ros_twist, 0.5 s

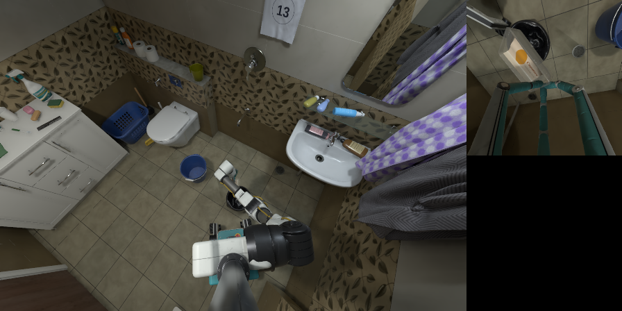R 535 -72 580, 9 -19 -98, 99 14 7, 0, tips 0 -9 197, 1 3 199, -5 1 199. Base. Head -7 63. Camera 44 -11 1947, 45 -5 -89, -11 -99 0

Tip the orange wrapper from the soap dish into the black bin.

twist: {linear: {x: 0.001, y: 0.001, z: -0.002}, angular: {x: 0.00, y: 0.00, z: 0.00}}
gripper: {position: 0.048}
thumb: {thumb_x: 0.000, thumb_y: 0.000, thumb_z: 0.000}
index: {index_x: 0.000, index_y: 0.000, index_z: 0.000}
middle: {middle_x: 0.000, middle_y: 0.000, middle_z: 0.000}
cmd_vel: {linear: {x: 0.000, y: 0.000}, angular: {z: 0.000}}
head: {pan: 0.00, tilt: 0.00}
